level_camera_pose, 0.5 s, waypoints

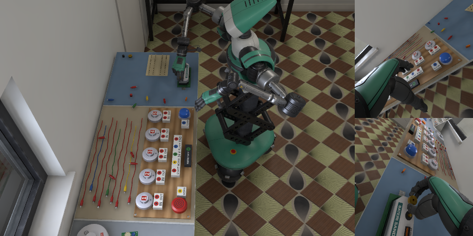R -25 1497 1583, 0 100 1, -29 1 -96, 18, tips 15 31 123, 24 64 125, 6 65 125, -10 41 57, -22 42 51. L 113 1318 1176, 0 100 0, 100 0 -5, 96, tips 15 12 123, 21 -106 124, 4 -106 125, -13 -107 122, -28 -104 102. Base. Camera 1563, -3 77 64, 100 4 0
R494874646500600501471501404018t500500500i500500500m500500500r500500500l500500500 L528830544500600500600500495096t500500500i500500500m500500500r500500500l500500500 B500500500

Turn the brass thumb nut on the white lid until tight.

R494874646499600500425499434003t501513496i499494498m500491497r499501499
